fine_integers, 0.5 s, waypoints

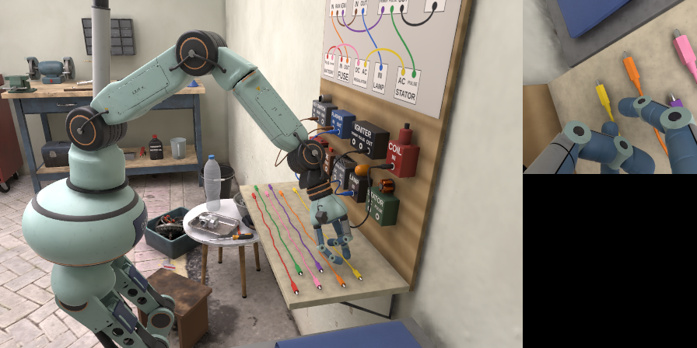R 602 -313 44, 34 -42 -84, -54 65 -54, 26, tips 0 28 102, 15 9 146, -15 9 146. Base. Camera 329 -1035 547, 9 92 -37, 100 -9 1
60185,-31300,4439,-9703,26804,-7851,2628,0,2820,10234,1545,915,14623,-1487,876,14622,0,0,0

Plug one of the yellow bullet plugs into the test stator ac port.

62078,-31157,4392,-9726,26481,-8007,2639,0,2798,10192,1609,957,14602,-1491,882,14573,18,3,3
